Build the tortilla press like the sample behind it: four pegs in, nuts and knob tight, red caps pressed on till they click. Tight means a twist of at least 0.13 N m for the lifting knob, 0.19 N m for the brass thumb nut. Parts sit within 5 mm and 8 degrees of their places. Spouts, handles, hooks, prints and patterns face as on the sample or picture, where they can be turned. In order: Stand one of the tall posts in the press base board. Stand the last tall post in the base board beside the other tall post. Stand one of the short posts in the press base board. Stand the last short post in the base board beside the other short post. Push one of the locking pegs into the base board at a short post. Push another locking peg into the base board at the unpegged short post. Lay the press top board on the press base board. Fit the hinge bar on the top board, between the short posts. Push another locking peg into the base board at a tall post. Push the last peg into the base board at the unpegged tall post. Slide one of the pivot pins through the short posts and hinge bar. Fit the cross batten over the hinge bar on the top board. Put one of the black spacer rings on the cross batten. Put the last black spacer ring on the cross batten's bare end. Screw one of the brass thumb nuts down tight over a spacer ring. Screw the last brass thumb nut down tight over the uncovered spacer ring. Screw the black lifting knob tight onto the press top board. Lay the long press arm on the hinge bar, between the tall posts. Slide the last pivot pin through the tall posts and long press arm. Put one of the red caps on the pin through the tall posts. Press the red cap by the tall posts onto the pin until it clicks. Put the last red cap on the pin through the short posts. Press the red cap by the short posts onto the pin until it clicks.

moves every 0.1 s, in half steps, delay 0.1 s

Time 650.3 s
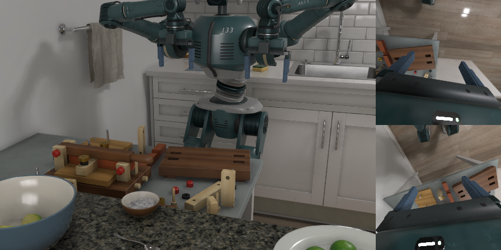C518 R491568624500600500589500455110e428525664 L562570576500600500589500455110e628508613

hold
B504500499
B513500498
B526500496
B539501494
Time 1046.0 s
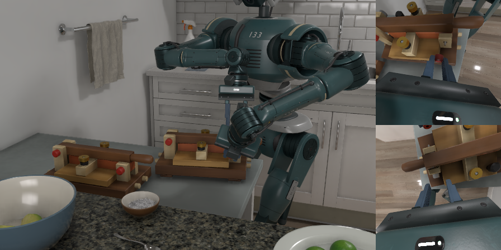C518 R539607566496597474401500515038e483560628 L532617531492569572594529483020e603551512

R500514497 L506512511
L501506504
L500502500
hold
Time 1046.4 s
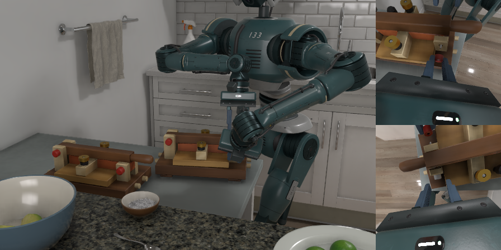C518 R540611566496596474401500514038e484562627 L534619534494569572596524485020e604552513

hold
R498508497
R497518492502502499500
R498524491
R500526490
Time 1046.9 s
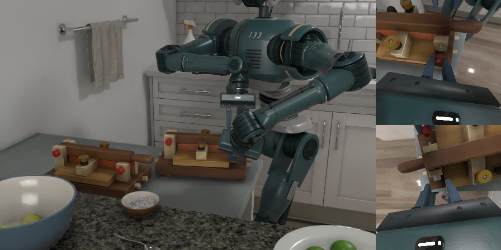C518 R540613565496596474401500515038e484563627 L534620534494569572596524485020e604552513

R500526490
R499524493
R499520496
R500514497
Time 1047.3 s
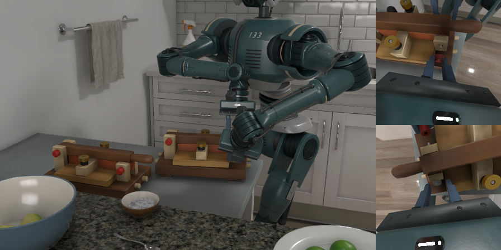C518 R539618563496597475401500515038e485565627 L534620534494569572596524485020e604552513

hold
R502502499
R500502500500500500462
hold
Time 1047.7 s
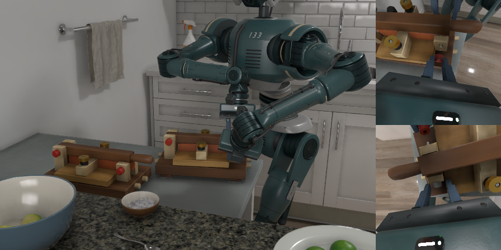C518 R539620562496597474401500515038e485566627 L534620534494569572596524485020e604552513

hold
hold
hold
hold
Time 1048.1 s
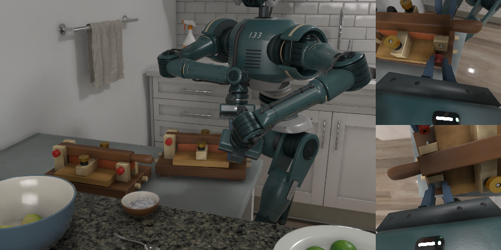C518 R539620563496597474401500515019e485566627 L534620534494569572596524485020e604552513

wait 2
L501500507500498500500
L501500512
L501500514
L500500513
L501500512
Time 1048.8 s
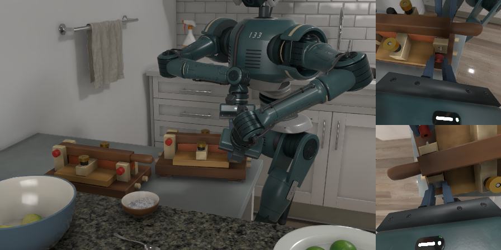C518 R539620563496597474401500515019e485566627 L535620536494569572596524485020e605552513

L501500512501500502500
L501500512
L501500512
L501500512
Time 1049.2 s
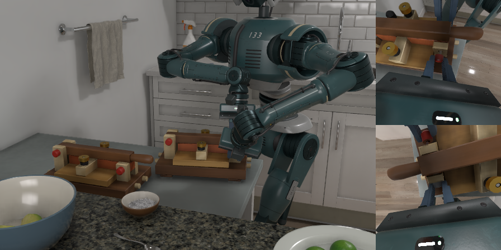C518 R539620563496597474401500515019e485566627 L535620538493569572596525486020e606552513

L503498513502500499500
L503498513
L501498514
hold
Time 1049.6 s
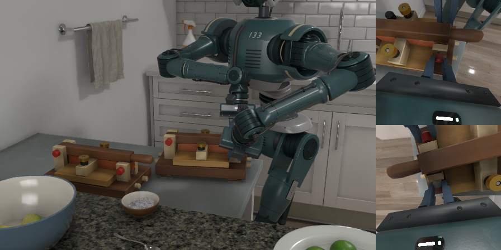C518 R540620563496597475401500515019e485566627 L535620539493569572596525486020e607552513

R498500491
L501500512
hold
L500500510
L500500500
L497500487
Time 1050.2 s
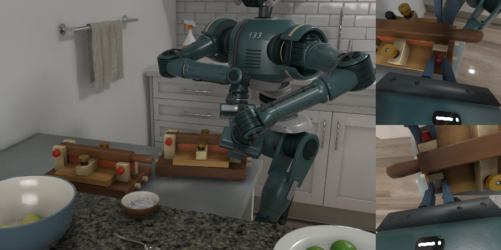C518 R540620563496597475401500515019e485566627 L535620539492570571596525486020e607552513

L498500481
L498500484
L500500490
hold
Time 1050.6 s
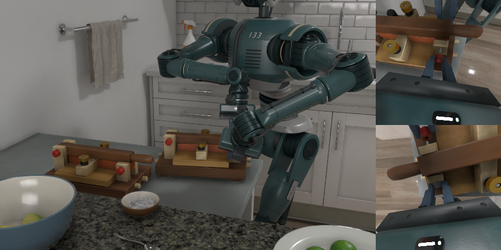C518 R539620563496597475401500515019e485566627 L535619536493569572596525486020e605552513

hold
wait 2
R500498497 L500498503
L499498506498498501500
L499498506
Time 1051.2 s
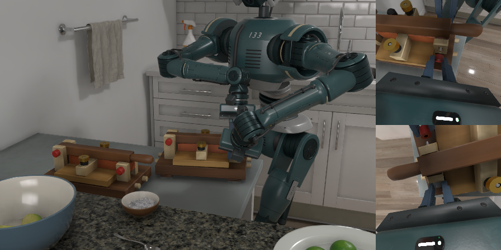C518 R539620562496597475401500515019e485566627 L535619536493569572596524486020e605552513

L502498506
L502500509
L501500512
L501500512
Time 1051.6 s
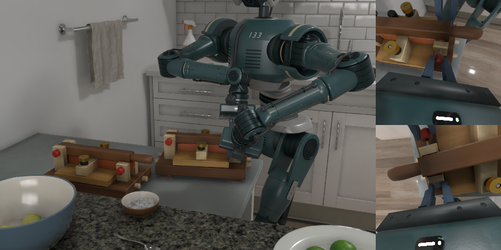C518 R539620562496597475401500516019e485566627 L535619537492569572596525486020e607552513

L503500510
L501500512
L502500509
L501500504
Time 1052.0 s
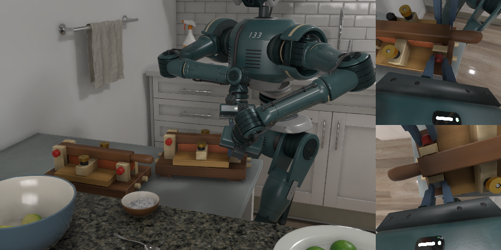C518 R539620562496597475401500516019e485566627 L535619540492569572596525486020e607552513

R499500498 L500500503
hold
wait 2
R500500497 L500502500502500499500
R499500496 L501502502
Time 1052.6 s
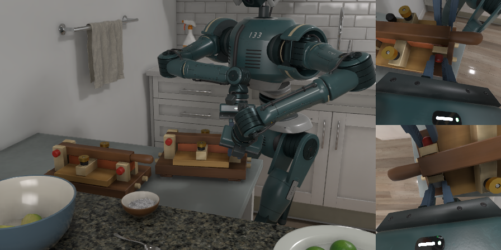C518 R539620562496597475401500516019e485566627 L535619540492569572596525486020e608552513

R499500496498500501500
hold
hold
R499500498
R500500500500500500516 L500500500500500500516
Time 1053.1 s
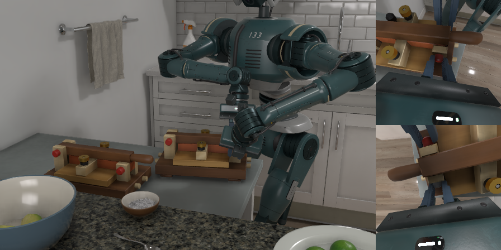C518 R539620562496597475401500515019e486566626 L535619540492569572596525487020e608552513

hold
L499500498
R500500500
hold
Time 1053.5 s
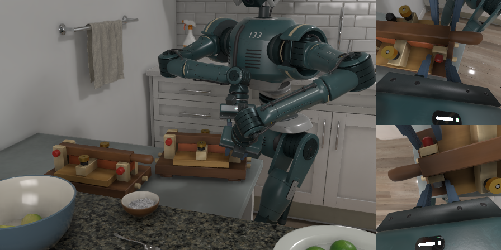C518 R539620562496597475401500515035e486566626 L535619540492569572596525487036e607552513

hold
R499478506 L502482480
R498454514 L503464462498502501540
R482440529502500499500 L504448451487514513540e510478503
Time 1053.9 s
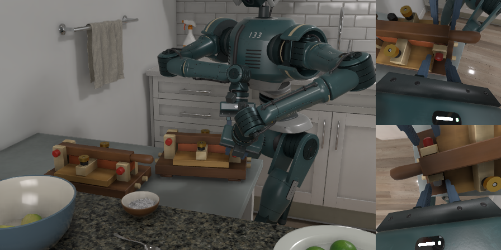C518 R539617563496597475401500515035e485565626 L535617537492569572596525487036e608552513

R461440544504500499500e459478532 L504444451476528524540e515474503
R435450556507500499500 L504446469468540530540e515476503
R420464563512500499500 L502458493465548533540
R412476567513500497500 L502472519462552533540
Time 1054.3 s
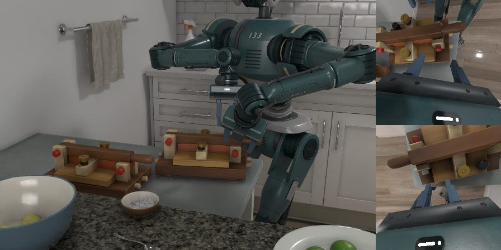C518 R530606573496598478401500515035e477560633 L536606529494580560585536461069e611548514

R412484567513500497500 L501486537462556530537
R410486566514500499500 L500494546463558524500
R408486565514500499500 L500498546463558521500
R410488566514500499500 L502502547465560517500
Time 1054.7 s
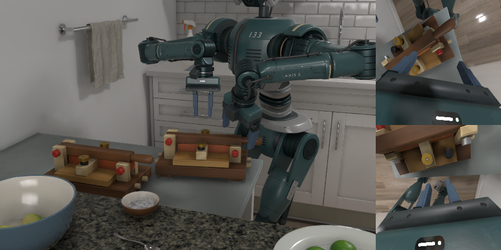C518 R511602587498599488401500515035e466558649 L537603537496593538553534422105e614545514

R410488566513500497500 L503504546466560514500e479480499
R411488565513500497500 L503506546465562510500
R413488564512500499500 L502508544467560506500
R421488555508500501500 L500522536473552501500
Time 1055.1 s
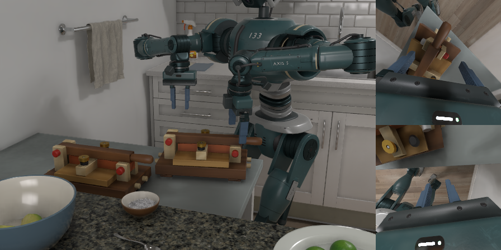C518 R492599601500600497401501515035e459557667 L537604547498599513509513401110e609542514

R435492544 L501534524480540500500
R457496529503500500500 L503536513487524500500
R474496518 L501530504
R487498510 L500518500500502500500
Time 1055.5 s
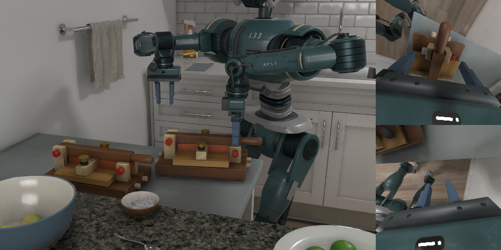C518 R479598609500600500401500515035e457555680 L537611551499600500484499401110e600542513

L499508498
R500500500
hold
hold
L502504499
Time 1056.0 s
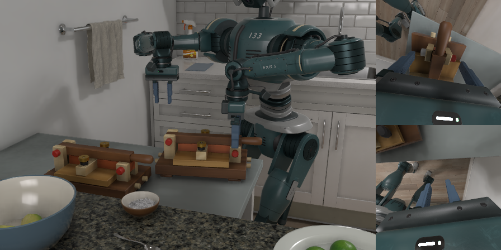C518 R479597610500600500401500515035e457555681 L537612551499600500484500401110e600542513

L502508499
L502512499500498500500
L500514497
L499518498
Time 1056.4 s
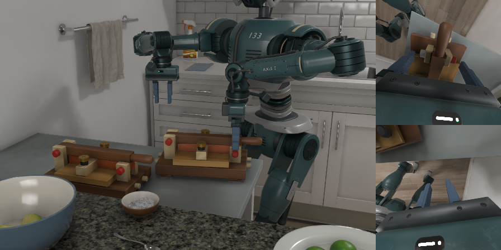C518 R479597610500600500401500515035e457555681 L537614551499600500485500401110e600543513

L500520500
L500520500
L500520500
L500518500
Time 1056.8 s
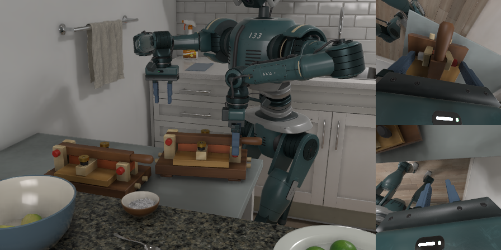C518 R479597610500600500401500515035e457555681 L537618551499600500485500401110e600544513

L500516500
L500510500
hold
hold
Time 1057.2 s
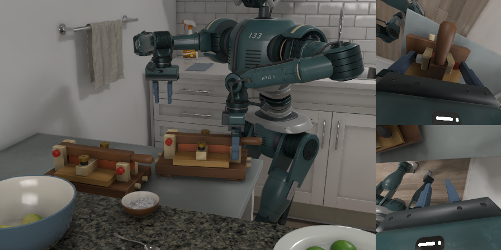C518 R479597610500600500401500515035e457555681 L537621551499600500485500401110e599546513

L500500500500500500496
hold
L500500500500500500496
hold
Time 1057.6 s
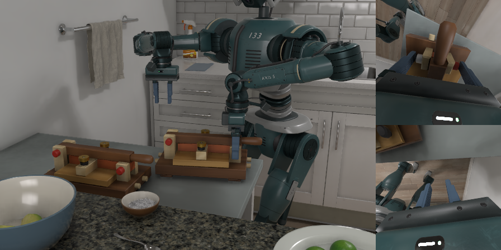C518 R479597610500600500401500515035e457555681 L537621551499600500485500401103e599546513

L500500500500500500496
hold
L500500500500500500496
hold
hold
hold
L500500500500500500496
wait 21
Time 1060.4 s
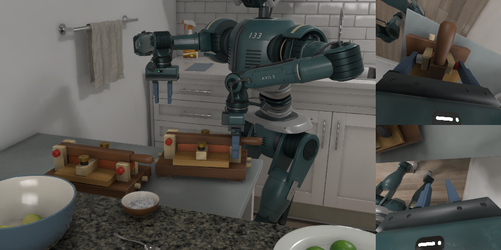C518 R479597610500600500401500515035e457555681 L537621551499600500485500401097e599546513

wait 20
L500500500500500500460
hold
hold
hold
hold
hold
L500500500500500500515
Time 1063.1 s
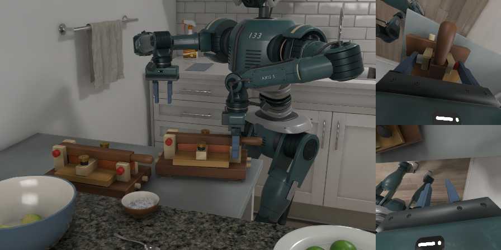C518 R479597610500600500401500515035e457555681 L537621551499600500485500401095e599546513

hold
hold
hold
hold
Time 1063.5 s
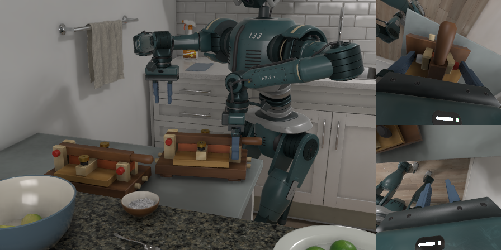C518 R479597610500600500401500515035e457555681 L537621551499600500485500401110e599546512

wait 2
L503480500
L501456502e511478501
L500432500e509466505
L500416500e512468506
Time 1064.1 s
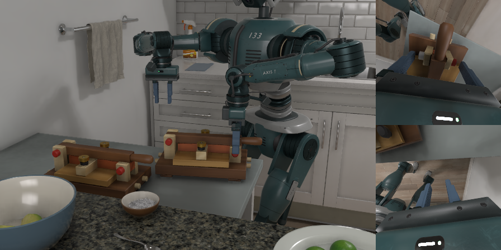C518 R479597610500600500401500515035e457555681 L538615551499600500485500401110e600544513

L500404500e515470506
L500402500e511468507
L500412500
L500430500
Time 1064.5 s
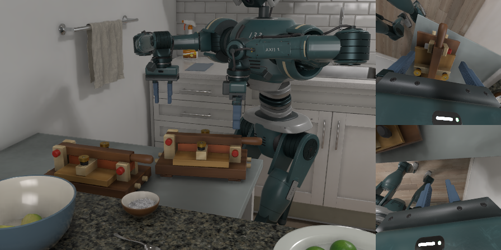C518 R479597610500600500401500515035e457555681 L538595551499600500485500401110e603537514

L500452500
L500470500
L500486500
hold
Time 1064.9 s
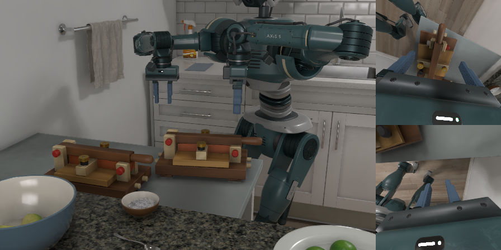C518 R479597610500600500401500515035e457555681 L538585551499600500485500401110e604533515

L499500498
hold
L500500500
hold
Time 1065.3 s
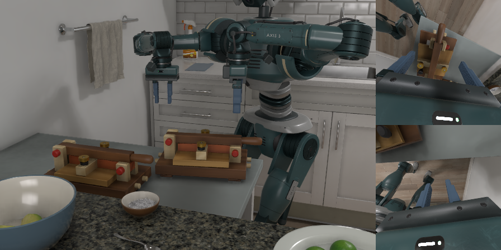C518 R479597610500600500401500515035e457555681 L538585551499600500485500401110e604533515

hold
hold
hold
hold
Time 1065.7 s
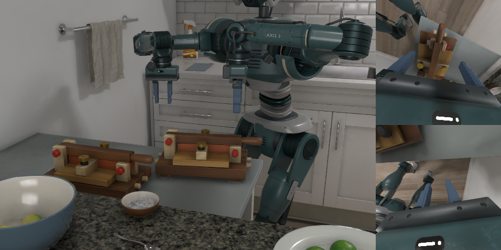C518 R479597610500600500401500515035e457555681 L538585551499600500485500401110e604533515

hold
hold
hold
hold
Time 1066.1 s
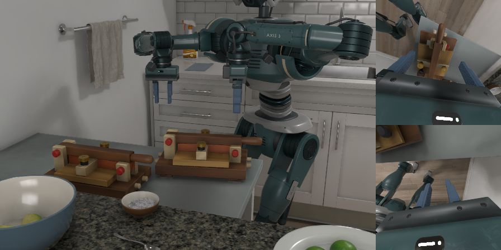C518 R479597610500600500401500515035e457555681 L538585551499600500485500401110e604533515

done
